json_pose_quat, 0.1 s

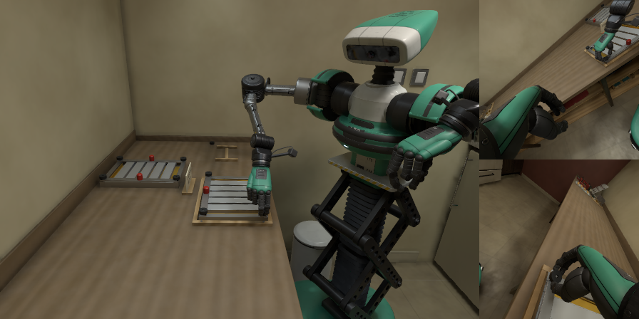R 422 -63 48, 0 1 -100, 59 81 1, 19, tips 14 28 124, 23 63 125, 6 62 125, -10 42 57, -22 42 51. L 327 309 285, -1 0 -100, -88 48 1, 16, tips 15 -31 125, 23 -61 126, 7 -62 126, -10 -40 66, -21 -39 59. Base. Camera 944 626 573, -49 -79 -38, -86 52 3
{"right": {"position": [0.422, -0.063, 0.048], "rotation": [0.003, -0.310, -0.951, -0.007], "gripper": 0.019, "thumb": [0.014, 0.028, 0.124], "index": [0.023, 0.063, 0.125], "middle": [0.006, 0.062, 0.125], "ring": [-0.010, 0.042, 0.057], "little": [-0.022, 0.042, 0.051]}, "left": {"position": [0.327, 0.309, 0.285], "rotation": [0.006, 0.511, -0.860, -0.003], "gripper": 0.016, "thumb": [0.015, -0.031, 0.125], "index": [0.023, -0.061, 0.126], "middle": [0.007, -0.062, 0.126], "ring": [-0.010, -0.040, 0.066], "little": [-0.021, -0.039, 0.059]}, "base": [0.000, 0.000, 0.000]}

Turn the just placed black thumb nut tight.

{"right": {"position": [0.421, -0.062, 0.049], "rotation": [0.002, -0.356, -0.935, -0.002], "gripper": 0.004, "thumb": [0.018, 0.054, 0.115], "index": [0.022, 0.052, 0.121], "middle": [0.006, 0.051, 0.120], "ring": [-0.010, 0.043, 0.056]}, "left": {"position": [0.327, 0.310, 0.284], "little": [-0.021, -0.039, 0.058]}}
